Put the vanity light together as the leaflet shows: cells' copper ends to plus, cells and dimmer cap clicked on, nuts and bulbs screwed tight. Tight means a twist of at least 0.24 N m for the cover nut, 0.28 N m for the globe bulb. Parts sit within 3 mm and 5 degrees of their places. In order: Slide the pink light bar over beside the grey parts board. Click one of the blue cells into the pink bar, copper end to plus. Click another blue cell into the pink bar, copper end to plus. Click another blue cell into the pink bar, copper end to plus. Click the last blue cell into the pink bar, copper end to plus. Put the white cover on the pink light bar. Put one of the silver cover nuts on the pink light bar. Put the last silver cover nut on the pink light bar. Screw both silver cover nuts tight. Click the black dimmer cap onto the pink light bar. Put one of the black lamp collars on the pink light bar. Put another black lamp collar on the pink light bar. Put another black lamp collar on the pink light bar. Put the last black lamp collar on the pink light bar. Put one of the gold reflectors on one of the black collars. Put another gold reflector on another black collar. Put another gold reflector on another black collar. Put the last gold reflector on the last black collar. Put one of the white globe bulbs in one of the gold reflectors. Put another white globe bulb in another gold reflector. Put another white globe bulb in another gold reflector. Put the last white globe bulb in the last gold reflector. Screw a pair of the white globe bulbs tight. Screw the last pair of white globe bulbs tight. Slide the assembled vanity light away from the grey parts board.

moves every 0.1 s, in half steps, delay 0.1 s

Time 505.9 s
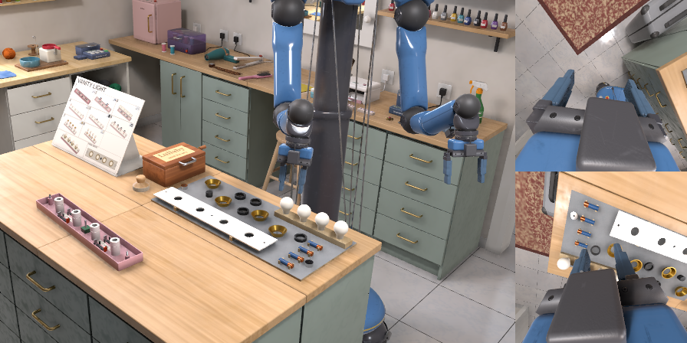C525 R533699648493597477403498522046e533673735 L667697670506597475400505494094e646678754

hold
hold
R496500502
R480498500498502502500
R458498500498506504500
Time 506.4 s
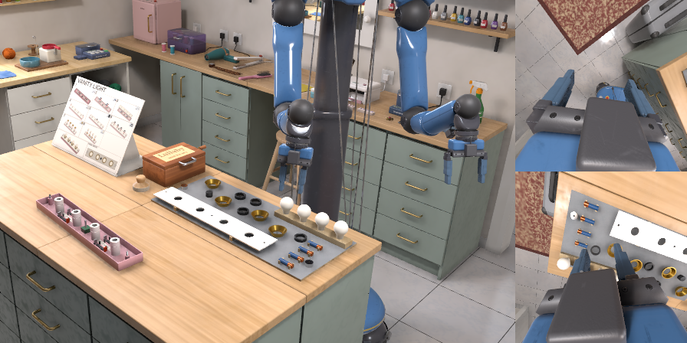C525 R531699648492597476403498523046e532673736 L667697670506597475400505494094e646678754

R432498501496508504500
R407496500493510505500
R387494500491512507500
R375494501489514509500
R371496501489516509500
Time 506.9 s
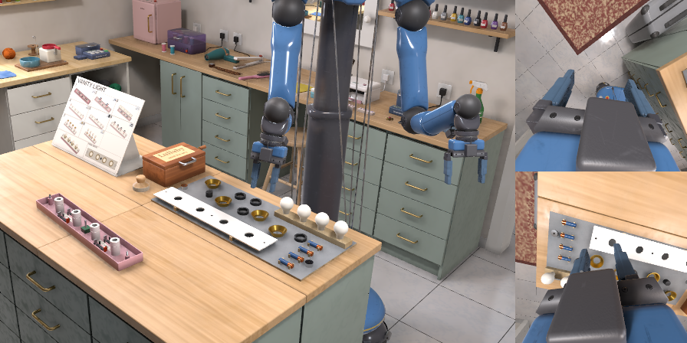C525 R504698648484594471406494533046e524674738 L667697670506597475400504494094e646678754

R373496501489516509500
R373494501489514507500
R373492501489514507500
R371494501489514509500
R371494501487514509500
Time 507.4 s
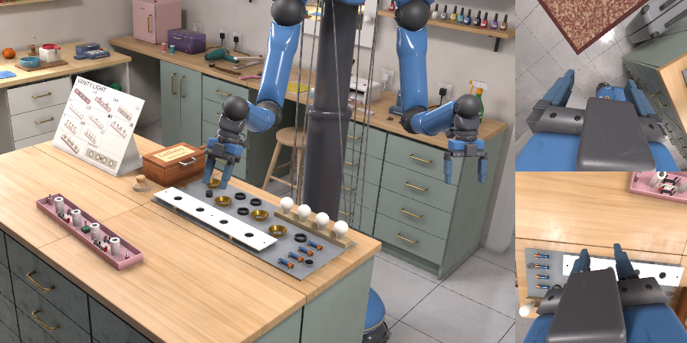C525 R469697648473590464412492546046e513672738 L667697670506597475400504494094e646678754

R373494501487514507500
R373492501487514507500
R373494501487514507500
R373494501485514508500
R373492501485514508500
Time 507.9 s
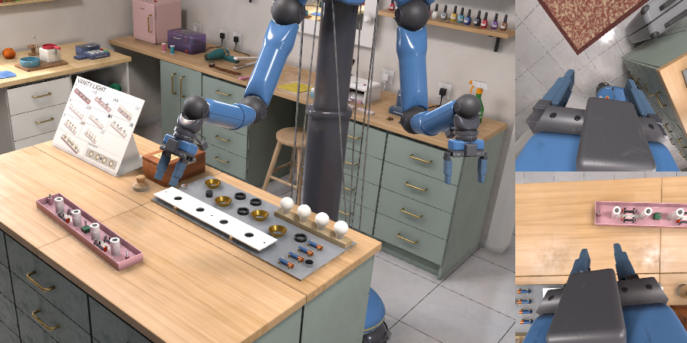C525 R434695649463583458419493559046e500667736 L667697670506597475400504494094e646678754

R373492499485512507500
R373492499485512507500
R375492501485512507500
R385492500487510505500
R401494500487510505500
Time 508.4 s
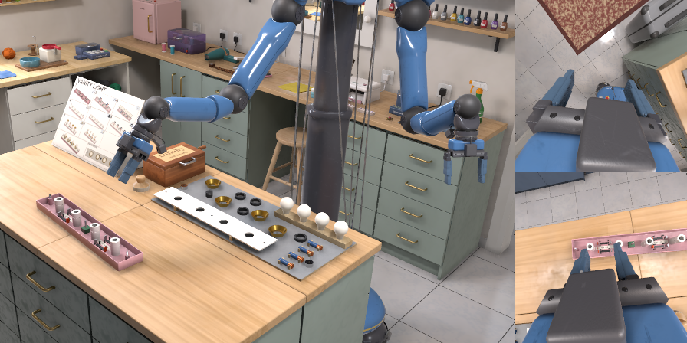C525 R399693649453575453427497568046e483655733 L667697670506597475400505494094e646678754

R428494499490508503500
R450496499494504501500
R472496499496502502500
R486498499498502502500
R492498499
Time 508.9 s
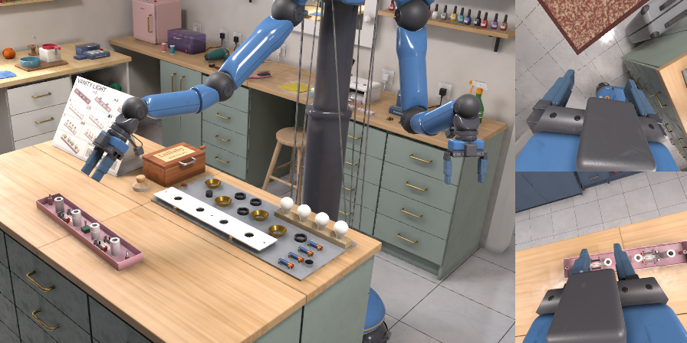C525 R386693649450571451430500571046e475647731 L667697670506597475400505494094e646678754

R494498499
hold
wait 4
R502498500
hold
hold
